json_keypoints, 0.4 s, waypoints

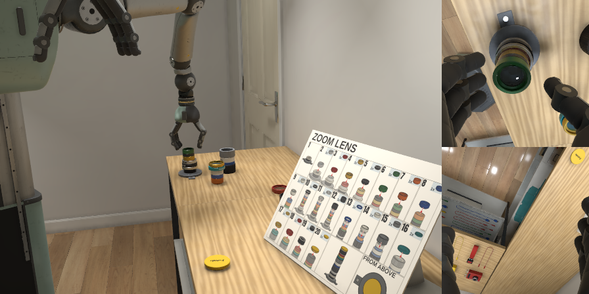R 515 45 1348, 0 0 -100, 0 100 0, 126, tips 0 -75 145, 23 74 147, 0 74 147, -23 74 147. L -129 682 967, 0 -1 -100, 75 66 -1, 61, tips 0 40 145, 23 -39 147, 0 -39 147, -23 -39 147. Base. Camera 1231 -270 1363, -75 61 -24, 64 77 -5
{"right": {"points": [515.2, 45.1, 1467.8, 514.9, -28.1, 1347.9, 515.0, 118.0, 1347.7], "thumb": [0.0, -75.3, 145.1], "index": [23.0, 73.6, 146.7], "middle": [0.0, 73.6, 146.7], "ring": [-23.0, 73.6, 146.7]}, "left": {"points": [-128.8, 683.0, 1086.6, -98.7, 708.8, 966.4, -159.5, 655.5, 966.9], "thumb": [0.0, 40.0, 145.0], "index": [23.0, -38.8, 146.5], "middle": [0.0, -38.6, 146.9], "ring": [-23.0, -39.0, 146.6]}, "base": [0.0, 0.0, 0.000]}

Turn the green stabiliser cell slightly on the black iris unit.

{"right": {"points": [515.1, 45.2, 1468.0, 514.7, -28.0, 1348.1, 514.8, 118.1, 1347.8]}, "left": {"points": [-126.9, 685.9, 1081.1, -101.3, 706.9, 959.9, -157.3, 657.9, 962.5], "thumb": [0.0, 35.2, 145.0], "index": [23.0, -36.8, 146.5], "middle": [0.0, -35.7, 146.9], "ring": [-23.0, -37.0, 146.6]}, "base": [0.1, 0.0, 0.000]}
